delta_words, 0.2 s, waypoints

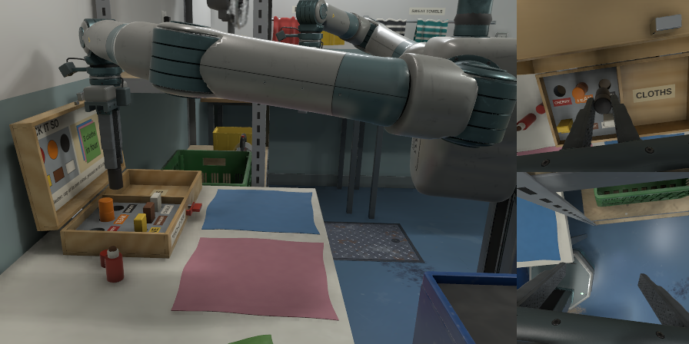R 146 208 1284, 0 100 0, 28 0 96, 128. L -312 277 922, 1 100 0, 3 0 100, 28. Base. Camera 426, 0 31 95, 100 -1 0

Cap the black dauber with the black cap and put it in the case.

R right 0 L left 6 down 25 away 7 tipleft 1 close 8 B500500500
